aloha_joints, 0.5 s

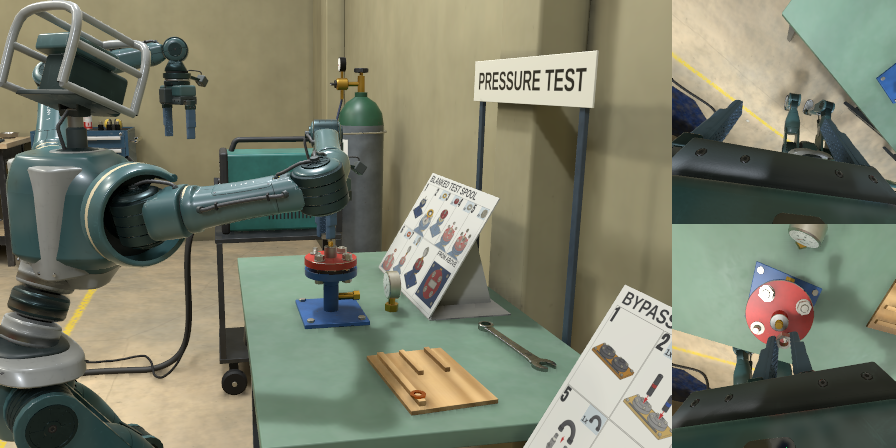R joints 104 47 -87 98 -79 101 -130, 465 -220 191, 1 0 -100, 5 -100 0, 18. L joints -16 140 41 89 138 -102 30, 391 284 378, 0 0 -100, 0 -100 0, 110. Torso joints 304. Base. Camera -413 -1280 499, 64 74 -21, 76 -65 0
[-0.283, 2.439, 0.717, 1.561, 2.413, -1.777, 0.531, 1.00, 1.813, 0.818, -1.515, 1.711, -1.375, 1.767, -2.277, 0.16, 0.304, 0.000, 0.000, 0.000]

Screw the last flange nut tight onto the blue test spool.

[-0.283, 2.437, 0.717, 1.562, 2.412, -1.776, 0.531, 1.00, 1.772, 0.705, -1.510, 1.688, -1.396, 1.725, -2.585, 0.09, 0.304, 0.000, 0.000, 0.000]
